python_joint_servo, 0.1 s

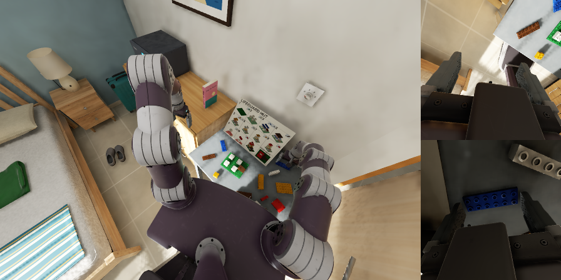R joints 9 90 9 41 0 41 -4, 566 -268 32, -1 0 -100, -8 -100 0, 94. L joints 32 18 28 94 0 40 -32, 390 394 325, 0 0 -100, 0 -100 0, 94. Torso joints 814. Base. Camera 6 31 935, 48 23 -85, 43 -90 0
right.servo_j([0.155, 1.565, 0.155, 0.715, -0.003, 0.715, -0.069])
right.gripper.move(0.094)
left.servo_j([0.559, 0.306, 0.494, 1.642, 0.001, 0.700, -0.560])
left.gripper.move(0.094)
torso.move(0.814)
base.move(0.000, 0.000, 0.000)

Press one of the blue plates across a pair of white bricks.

right.servo_j([0.154, 1.613, 0.139, 0.677, -0.003, 0.719, -0.067])
